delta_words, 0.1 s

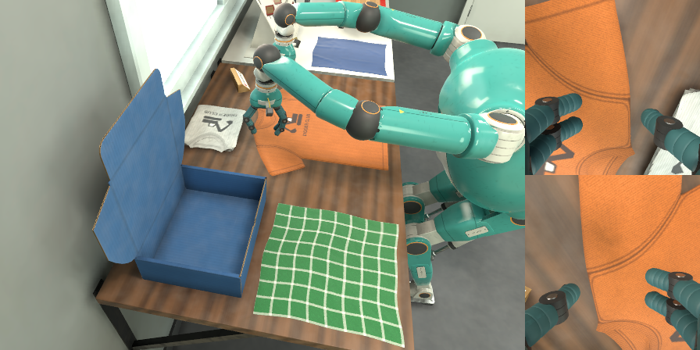R 77 751 1184, 0 100 0, 78 0 -63, 58, tips 0 -38 145, 12 37 146, -12 37 146. L 17 745 912, 0 100 0, -100 0 -8, 52, tips 0 34 145, 12 -35 146, -12 -35 146. Base. Camera 825, 1 72 70, 100 -1 0

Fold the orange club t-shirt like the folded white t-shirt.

R left 6 down 4 away 5 ccw 2 close 2t500501500i500500501m500500501 L left 2 down 7 away 15 ccw 4 open 1t500502500i500500500m500500500 B500500500
